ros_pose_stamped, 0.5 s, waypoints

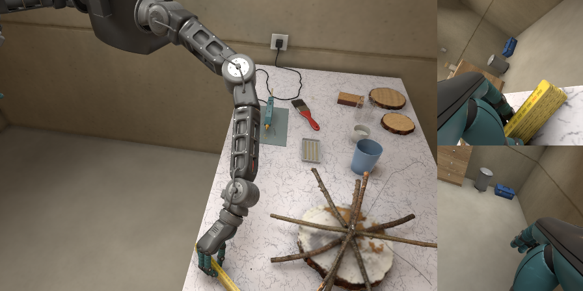R 597 30 355, 4 7 -100, 100 -9 3, 96, tips 15 -12 123, 21 106 124, 4 106 125, -13 107 122. L 476 736 26, 26 27 -93, -92 36 -15, 15, tips 15 -27 124, 21 -57 126, 4 -58 126, -13 -56 122. Base. Camera 825 996 870, -61 -42 -67, -57 82 0
right_pose: {position: {x: 0.5972, y: 0.0300, z: 0.3552}, orientation: {x: -0.738, y: -0.673, z: -0.040, w: 0.014}}
right_gripper: {position: 0.0960}
right_thumb: {thumb_x: 0.0150, thumb_y: -0.0120, thumb_z: 0.1231}
right_index: {index_x: 0.0211, index_y: 0.1056, index_z: 0.1242}
right_middle: {middle_x: 0.0040, middle_y: 0.1063, middle_z: 0.1253}
right_ring: {ring_x: -0.0125, ring_y: 0.1067, ring_z: 0.1216}
left_pose: {position: {x: 0.4765, y: 0.7362, z: 0.0256}, orientation: {x: -0.564, y: 0.803, z: 0.037, w: 0.188}}
left_gripper: {position: 0.0150}
left_thumb: {thumb_x: 0.0149, thumb_y: -0.0273, thumb_z: 0.1245}
left_index: {index_x: 0.0211, index_y: -0.0570, index_z: 0.1258}
left_middle: {middle_x: 0.0040, middle_y: -0.0576, middle_z: 0.1257}
left_ring: {ring_x: -0.0127, ring_y: -0.0564, ring_z: 0.1224}
base: {forward: 0.0000, left: 0.0000, turn_left: 0.000}

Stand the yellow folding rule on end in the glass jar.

right_pose: {position: {x: 0.5970, y: 0.0299, z: 0.3551}, orientation: {x: -0.738, y: -0.673, z: -0.040, w: 0.014}}
left_pose: {position: {x: 0.4752, y: 0.7368, z: 0.0379}, orientation: {x: -0.565, y: 0.803, z: 0.038, w: 0.187}}
left_gripper: {position: 0.0000}
left_thumb: {thumb_x: 0.0204, thumb_y: -0.0718, thumb_z: 0.1019}
left_index: {index_x: 0.0197, index_y: -0.0346, index_z: 0.1137}
left_middle: {middle_x: 0.0049, middle_y: -0.0454, middle_z: 0.1195}
left_ring: {ring_x: -0.0117, ring_y: -0.0508, ring_z: 0.1198}
